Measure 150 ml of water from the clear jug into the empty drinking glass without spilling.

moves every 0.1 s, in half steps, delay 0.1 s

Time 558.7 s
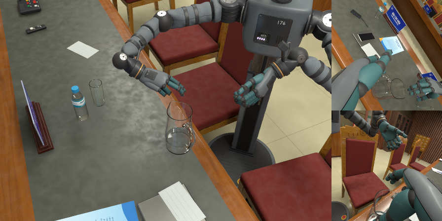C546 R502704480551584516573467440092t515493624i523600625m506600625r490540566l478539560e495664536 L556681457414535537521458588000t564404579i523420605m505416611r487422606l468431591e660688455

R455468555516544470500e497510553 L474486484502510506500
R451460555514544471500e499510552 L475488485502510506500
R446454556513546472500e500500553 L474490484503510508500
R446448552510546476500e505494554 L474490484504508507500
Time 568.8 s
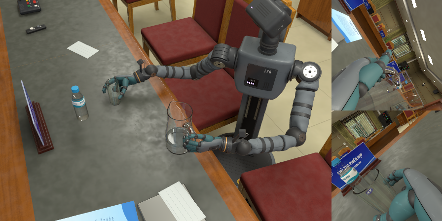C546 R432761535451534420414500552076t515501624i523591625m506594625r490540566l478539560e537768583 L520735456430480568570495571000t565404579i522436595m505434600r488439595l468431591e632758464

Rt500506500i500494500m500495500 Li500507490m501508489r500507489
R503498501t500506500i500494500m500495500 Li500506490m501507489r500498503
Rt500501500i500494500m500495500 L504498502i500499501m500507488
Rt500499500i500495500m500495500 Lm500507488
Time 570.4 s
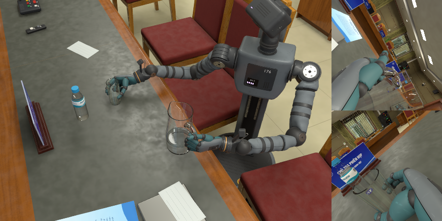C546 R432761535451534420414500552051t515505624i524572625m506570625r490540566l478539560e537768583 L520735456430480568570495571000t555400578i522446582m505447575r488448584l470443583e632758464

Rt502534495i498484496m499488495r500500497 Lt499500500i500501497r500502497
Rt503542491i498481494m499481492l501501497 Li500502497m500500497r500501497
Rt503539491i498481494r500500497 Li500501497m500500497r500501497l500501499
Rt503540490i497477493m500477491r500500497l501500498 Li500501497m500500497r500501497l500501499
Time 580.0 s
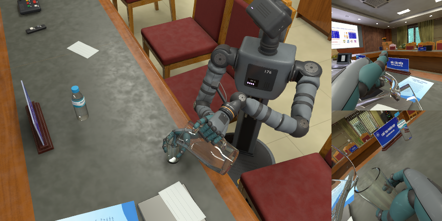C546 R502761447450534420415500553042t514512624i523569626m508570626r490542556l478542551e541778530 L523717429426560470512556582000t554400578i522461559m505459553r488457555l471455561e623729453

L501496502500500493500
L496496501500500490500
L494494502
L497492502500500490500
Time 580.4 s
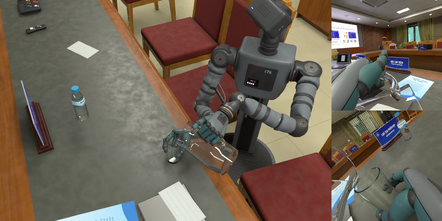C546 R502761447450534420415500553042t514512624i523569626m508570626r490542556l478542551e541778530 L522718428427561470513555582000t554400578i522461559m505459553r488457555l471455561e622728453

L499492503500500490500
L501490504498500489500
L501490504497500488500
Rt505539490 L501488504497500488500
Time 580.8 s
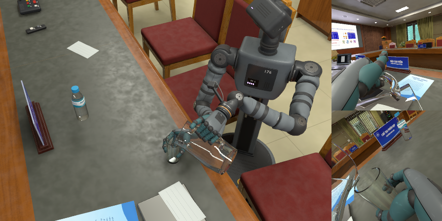C546 R502761448450534420415500553042t514512624i523569626m508570626r490542556l478542551e541778530 L520717429429564469515556582000t554400578i522461559m505459553r488457555l471455561e620727454

L501488504498500489500
L501490504498500489500
L501490504497500488500
L501490504497500488500
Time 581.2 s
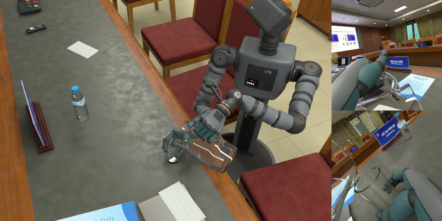C546 R502761448450534420415500553042t515512624i523569626m508570626r490542556l478542551e541778530 L519716429432566468517557581000t554400578i522461559m505459553r488457555l471455561e619725454

L501490504498500489500e491476501
L502490506498500489500e493472500
L503490505498500489500e494468499
L502490503e497472499
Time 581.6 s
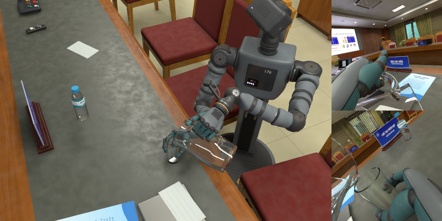C546 R502761448450534420415500553042t515512624i523569626m508570625r490542556l478542551e541778530 L519716430434568467519558579000t554400578i522461559m505459553r488457555l471455561e618722454

L504492502499500491500e496478501
L504492502e494484502
L504492502499498491500e492482503
Rt504542488i498476492m498477491 L503490505499500491500e494478502
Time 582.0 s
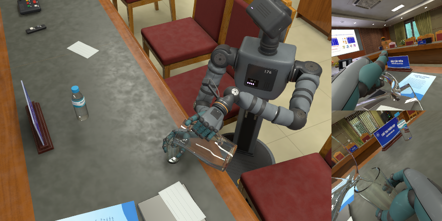C546 R502761448450534420415500553042t515512624i523569626m508570625r490542556l478542551e541778530 L518715429436569466520558579000t554400578i522461559m505458553r488457555l471455561e618719454

L503492505e500482500
Le498490501
hold
hold
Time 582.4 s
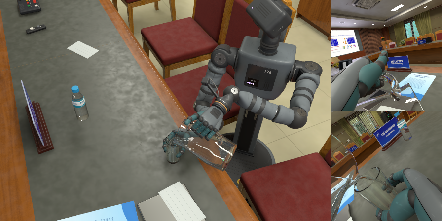C546 R503761448450534420415500553042t515513624i524569626m508571626r490542556l478542551e541778530 L518715430436569466521558579000t554400578i522461559m505458553r488457555l471455561e618717454

hold
hold
Le496484501
L503492505499500491500e498472501
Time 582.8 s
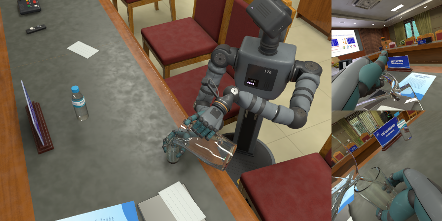C546 R503761448450534420415500553042t515513624i524569626m508571626r490542556l478542551e542778530 L518715430436569466521558579000t554400578i522461559m505458553r488457555l471455561e618717454

Le498474501
L505490504499498491500e495478503
L504492502e495480503
L502490503499500491500e495484503
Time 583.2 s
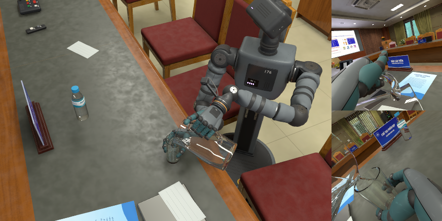C546 R503761448450534420415500553042t515514624i524569626m508571626r490542556l478542551e541778530 L518715430438570465521558578000t554400578i522461559m505458553r488457555l471455561e618714454

Le495488503
Lt501500500
hold
Rt503539488i497477493m498477491
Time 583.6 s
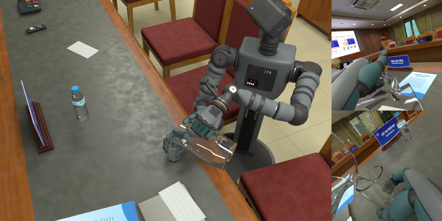C546 R502761448450535420415500553035t515517623i524566625m508568625r490543555l478542551e541778530 L518715430438570465522558578000t555400578i522461559m505458553r488457555l471455561e618713454

hold
Lt501501501
Rt504541487m496477490 Lt504502501
L504492502498500494500t505502501e497484502
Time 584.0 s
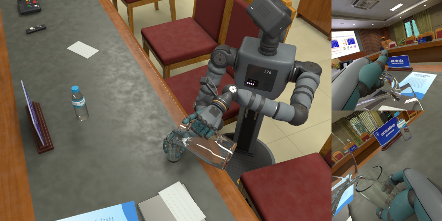C546 R502761448450535420415500553036t515515624i525565626m509567626r490543556l478542551e541778530 L518715430438570465522558578000t556400578i522461559m505458553r488457555l471455561e618713454

Rt504542487i495477492m497476490 L504492502497500492500e495474503
L504492502499500491500e499478503
Le495484503
R501498502
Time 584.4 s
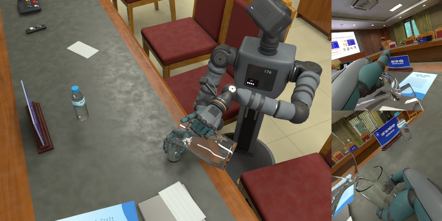C546 R502761448450535420415500553035t515516624i524565626m510566626r490543556l478542551e542778530 L517714430439571464523559578000t560402579i522461559m505458553r488457555l471455561e618711454

hold
hold
hold
Le495484503
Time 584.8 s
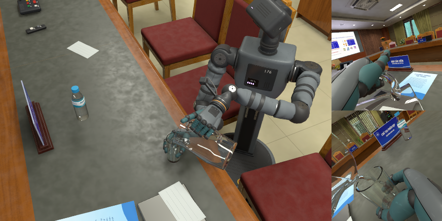C546 R502761448450535420415500553036t515515624i524565626m511566626r490543555l478542551e541778530 L517714430439571464523559578000t560402579i522461559m505458553r488457555l471455561e618710454

Rt504543486i497476491 L503494505499500491500e496476505
L503492505e495472506
Lt501501500e496478505
L504492502
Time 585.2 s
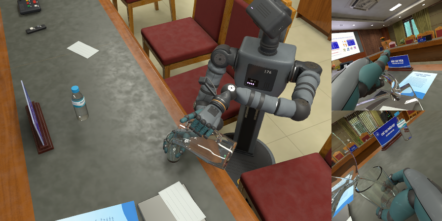C546 R502761448450535420415500553035t515515624i526564625m511566626r490543556l478542551e541778530 L517714430440571464523559577000t560402579i522461559m505458553r488457555l471455561e618707454

L506492501t503501501
hold
hold
Lt500501500
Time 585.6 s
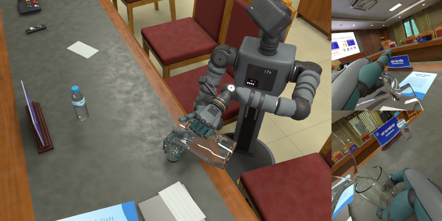C546 R502761448451535420415500553035t515515624i526564625m511566626r490543556l478542551e541778530 L517714430440571464524559577000t564404580i522461559m505458553r488457555l471455561e618706454

hold
hold
L505494504499500491500e496482505
L503492505e493476507
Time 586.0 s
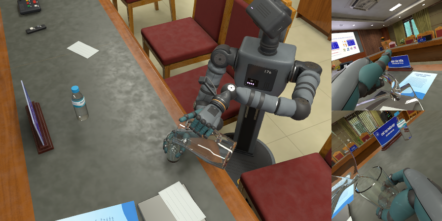C546 R502761448451535420415500553035t515515624i526564625m511566626r490543556l478542551e541778530 L517714430440571464524559577000t564404580i522461559m505458553r488457555l471455561e618706454

Le495480506
Lt498498500e495482506
R504498502500502500500
hold
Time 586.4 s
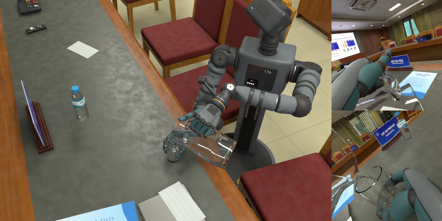C546 R502761448450534420415500553035t515515624i526564625m511566626r490543556l478542551e541778530 L517714430441572464524559577000t563404580i522461559m505458553r488457555l471455561e618703455

Lt501501500
hold
hold
hold
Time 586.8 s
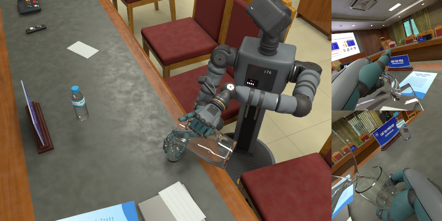C546 R502761448450535421416500554035t515515624i526564625m511566626r490543556l478542551e542778530 L517714430441572464524559577000t564404580i522461559m505458553r488457555l471455561e618703455

hold
hold
hold
hold
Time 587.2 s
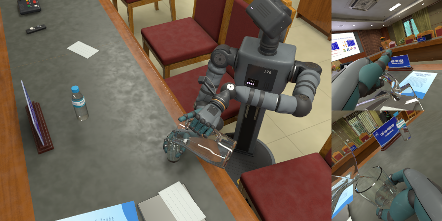C546 R502761448450535421416500554035t515515624i526564625m511566626r490543556l478542551e542778530 L517714430441572464524559577000t564404580i522461559m505458553r488457555l471455561e618703455

hold
hold
hold
hold
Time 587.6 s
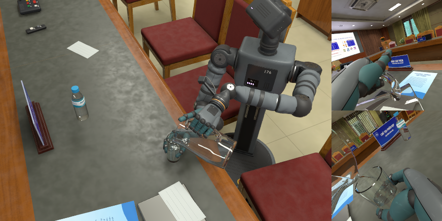C546 R502761448450535421416500554035t515515624i526564625m511566626r490543556l478542551e542778530 L517714430441572464524559577000t564404580i522461559m505458553r488457555l471455561e618703455

hold
hold
hold
hold
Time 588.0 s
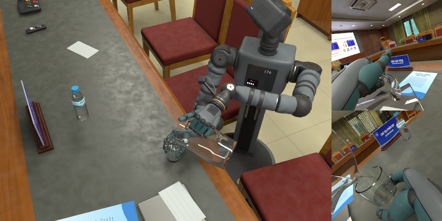C546 R502761448450535421416500554035t515515624i526564625m511566626r490543556l478542551e542778530 L517714430441572464524559577000t564404580i522461559m505458553r488457555l471455561e618703455

hold
L503494501
L503494498
L504494499
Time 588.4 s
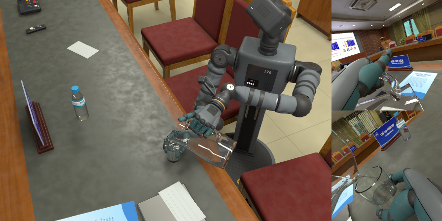C546 R502761448450535421416500554035t515515624i526564625m511566626r490543556l478542551e542778530 L517714430441572464524559577000t564404580i522461559m505458553r488457555l471455561e618703455

L504494502498500494500
hold
L507494503
L510496500503500498500
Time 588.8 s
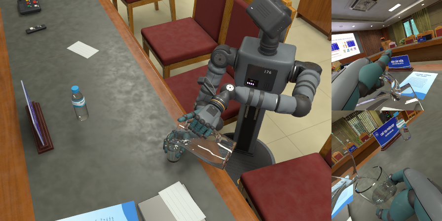C546 R502761448450535421416500554035t515515624i526564625m511566626r490543556l478542551e542778530 L516714430441572463524559577000t564404580i522461559m505458553r488457555l471455561e618703455

L513500498505500504500
L515502497507500507500
L517504496507500507500
L516502499506500505500
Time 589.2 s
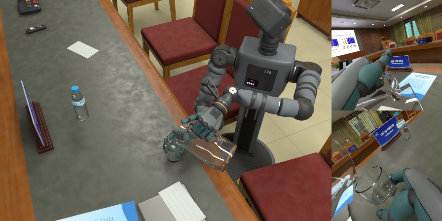C546 R502761448450535421416500554035t515515624i526564625m511566626r490543556l478542551e542778530 L518715429436569466520558579000t564404580i522461559m505458553r488457555l471455561e620705454

L513500498505500504500
L510498500504500502500t499499500
L508498502t498499500e502500499
L507496503502500496500t497498500e498492501
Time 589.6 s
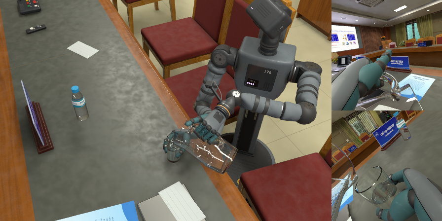C546 R502761448450535421416500553035t515515624i526564625m511566626r490543556l478542551e542778530 L520717428431565469516556581000t564404580i522461559m505458553r488457555l471455561e623709452

Le497490502
hold
Lt501501500
Lt502502500
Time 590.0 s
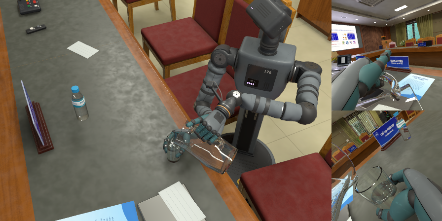C546 R502761448450535421416500554035t515515624i526564625m511566626r490543556l478542551e542778530 L520717428431565469516556582000t562403580i522461559m505458553r488457555l471455561e623709452

hold
hold
Lt498499500
Lt495497499
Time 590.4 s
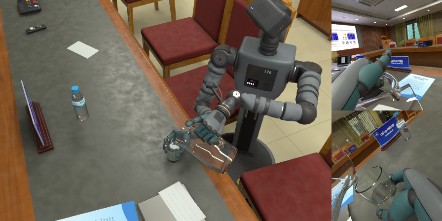C546 R502761448450535421416500554035t515515624i526564625m511566626r490543556l478542551e542778530 L520717428431565469516556582000t564405580i522461559m505458553r488457555l471455561e623709452

Lt493497499
Lt494497499
hold
hold
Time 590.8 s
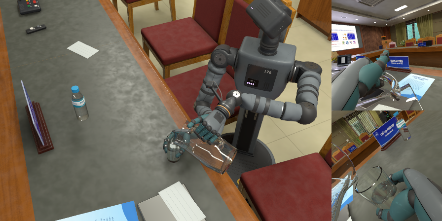C546 R502761448450535421416500554035t515515624i526564625m511566626r490543556l478542551e542778530 L520717428431565469516556582000t557401578i522461559m505458553r488457555l471455561e623709452

hold
hold
hold
hold
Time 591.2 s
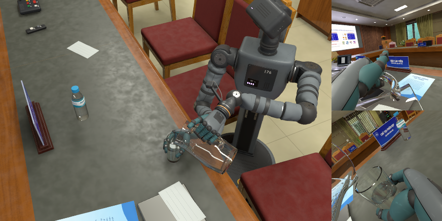C546 R502761448450535421416500554035t515515624i526564625m511566626r490543556l478542551e542778530 L520717428431565469516556582000t556401578i522461559m505458553r488457555l471455561e623709452

hold
hold
hold
L516492499504500502500
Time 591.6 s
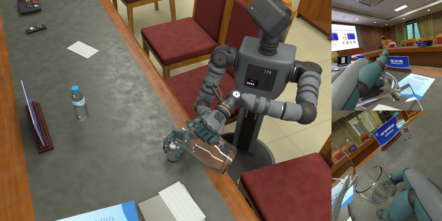C546 R502761448450535421416500554035t515515624i526564625m511566626r490543556l478542551e542778530 L520717428431565469516555582000t556401578i522461559m505458553r488457555l471455561e623709452

R501496502 L528488495507500510500
R503488501 L538486491510500515500e537514487
R501476502499500503500 L539484490512500518500e540516487
R499460506 L542484491513500520500e545516489
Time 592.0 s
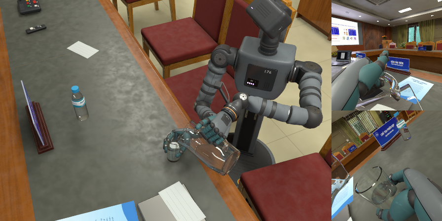C546 R502760447450535421416500554035t515515624i526564625m511566626r490543556l478542551e542778530 L525715426423558473509552585000t556401578i522461559m505458553r488457555l471455561e629712450

R491454511 L542486491515502522500e542520491
R469466529 L534488494515502522500t499500500i501498499l500500499e537526494
R448482545 L524494496516504520500e525526498
R437492553 L510500500518508519500e519526499
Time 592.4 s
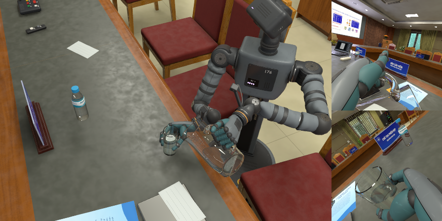C546 R497753452450534421415500553035t515515624i526564625m511566626r490543556l478542551e539776529 L532713424413545480501543590000t556401578i522461559m505458553r488457555l471455560e638718448

R433496555 L499506506518510519500t499500499e508528502
R434496557 L491510508518510516500l500500499e498530504
R434496557500500500500 L488512508518510516500e496530505
R436496555 L486512507518512519500e496526505
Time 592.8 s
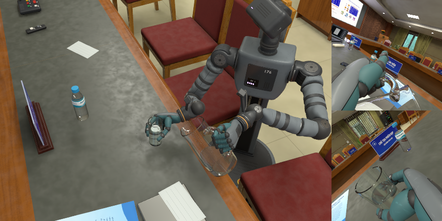C546 R482753464450534420415500553035t515515624i526564625m511566626r490543556l478542551e531776542 L530715425406532492502531595000t554400578i522461559m505458553r488456555l471455560e641726448

R436496555 L486512507518512519500e493530507
R436496555500500500500 L487512509520512518500e490534510
R436496555 L485514510521512520500l500500499e489536512
R438498559 L485512510519512521500e487534513
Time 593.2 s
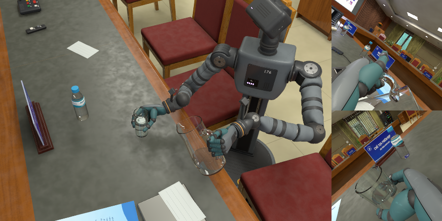C546 R467752476451534420415500553035t515515624i526564625m511566626r490543556l478542551e525772555 L526718427401516504507519598000t554400577i522462560m505458553r488456555l471455559e639735450

R442498564 L485512510518512519500e484534516
R452496571501500502500 L484512508521510520500e481534518
R460496576 L482512510521510520500r500499498e479536522
R464496578 L483512511519512521500l500500499e475536524
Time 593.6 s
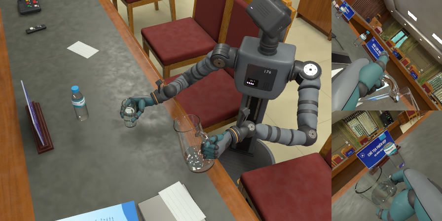C546 R454753490451534420415500552035t515515624i526564625m511566626r490543556l478542551e524768569 L522722429401498514514507599000t554400577i522462560m505458553r488456554l471455559e636744454

R465496580 L483512511519512521500e475536527
R465496580 L487510509520510518500e471534529
R463496581500500500500 L488508508517510515500e473528528
R465496580 L490504507512508511500e477518523
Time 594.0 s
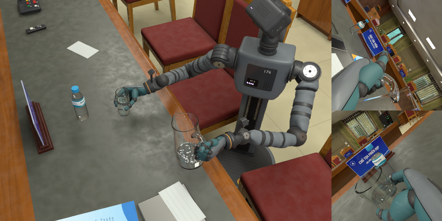C546 R445753508451534420415500552035t515515624i526564625m511566626r490543556l478542551e528764581 L518725431404482521522497598000t554400577i522462560m505458553r488457554l471455558e631754461

R464496578 L495504506511504509500e482510517
R464496578 L499510506e489508512
R465498577 L501516502506500501500e492508510
R472508565 L501516502506500501500e494508509
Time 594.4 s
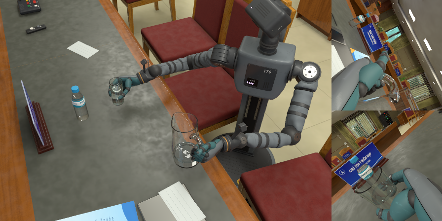C546 R437753525451534420415500552035t515515624i526564625m511566626r490543556l478542551e531758591 L517728431406475523525494597000t554400577i522462560m505458553r488457554l471455558e628758466

R479518551 L502512503e495504506
R490528528500500500500 L502508503e496502505
R500532510 L503504501e495500503
R503526501 L501506502e496500501
